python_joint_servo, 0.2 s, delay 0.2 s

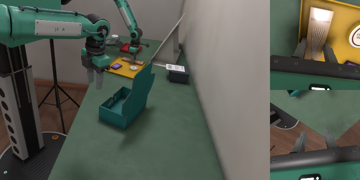R joints 100 27 -102 100 98 -81 -5, 570 -76 295, -1 0 -100, 97 -25 -1, 44. L joints 37 97 -90 94 94 -37 8, 280 686 17, 0 0 -100, 21 -98 0, 43. Torso joints 839. Base. Camera 1031 -611 731, -40 74 -54, 84 53 11
right.servo_j([1.747, 0.479, -1.781, 1.740, 1.712, -1.421, -0.083])
right.gripper.move(0.044)
left.servo_j([0.648, 1.689, -1.568, 1.645, 1.633, -0.649, 0.139])
left.gripper.move(0.043)
torso.move(0.839)
base.move(0.000, 0.000, 0.000)

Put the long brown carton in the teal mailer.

right.servo_j([1.747, 0.482, -1.781, 1.744, 1.711, -1.420, -0.082])
left.servo_j([0.664, 1.757, -1.525, 1.716, 1.630, -0.707, 0.142])
left.gripper.move(0.039)
